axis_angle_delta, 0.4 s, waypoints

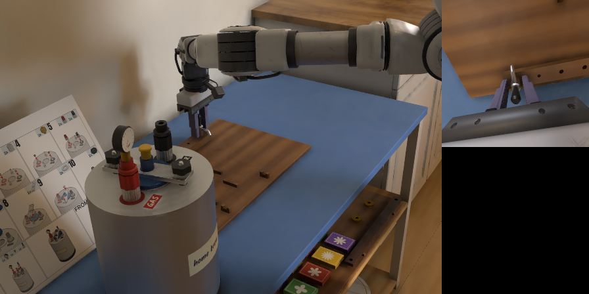R 826 -188 48, 0 0 -100, 19 98 0, 29. Base. Camera 215 1001 776, 36 -78 -51, -92 -39 -5

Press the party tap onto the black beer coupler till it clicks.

position: 0.0 0.0 0.0; rotation: -0.58 0.82 0.01 0.3; gripper: 0.0
base: -0.1 0.0 0.0
